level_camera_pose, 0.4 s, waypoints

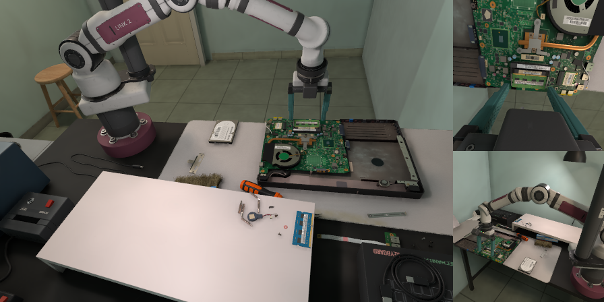R 160 475 601, 3 99 13, -98 0 22, 75. Camera 513, -10 69 72, 99 14 0
R540619400503599513402500522075

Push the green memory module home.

R540618399500600500402500522075
